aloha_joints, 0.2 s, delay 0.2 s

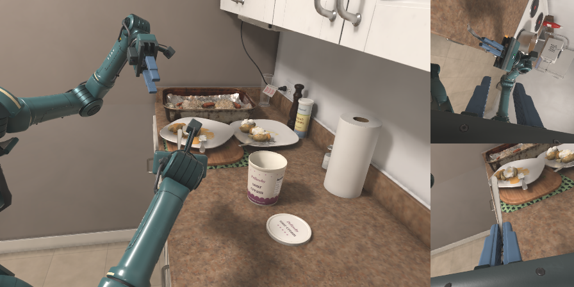R joints 65 17 -53 89 -85 56 -25, 499 112 1073, 6 92 -38, 99 -10 -10, 6. L joints 71 54 -22 94 -62 96 65, 447 237 1227, 19 -82 -54, 17 -51 84, 34. Torso joints 371. Camera 433 -560 1447, 20 88 -44, 98 -20 5
[1.244, 0.941, -0.378, 1.644, -1.082, 1.669, 1.135, 0.31, 1.137, 0.293, -0.933, 1.557, -1.486, 0.970, -0.432, 0.05, 0.371]

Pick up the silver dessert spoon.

[1.186, 0.922, -0.398, 1.710, -1.120, 1.594, 1.143, 0.31, 1.114, 0.309, -0.772, 1.456, -1.166, 1.202, -0.801, 0.00, 0.371]
